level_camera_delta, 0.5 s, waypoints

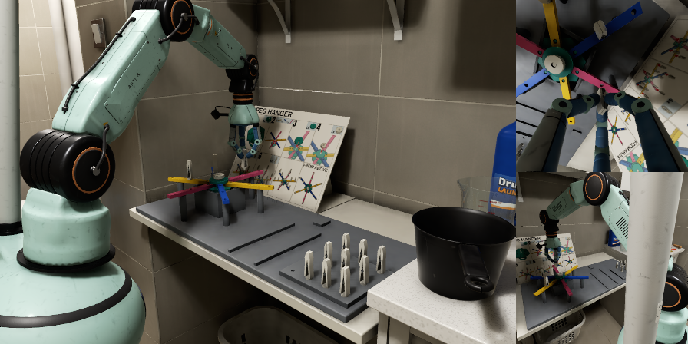R -48 312 1270, -1 100 0, 76 1 65, 9, tips 0 -11 146, 11 7 145, -11 6 146. Base. Camera 479, -1 28 96, 100 2 0

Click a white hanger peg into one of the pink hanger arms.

R499514499500500500491t500514492i479491487m521491487
